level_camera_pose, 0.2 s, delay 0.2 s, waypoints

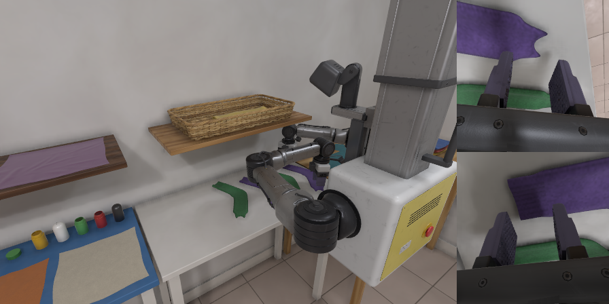R 302 611 1217, -1 100 -1, 80 1 -60, 42. L 398 609 980, 0 100 1, -4 1 -100, 43. Base. Camera 664, -2 41 91, 100 4 0
R575653554499600499580501440042 L600652495500600501496501400043 B500500500

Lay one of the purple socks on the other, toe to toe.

R574653557499600500580501440042 L601652496 B500501500
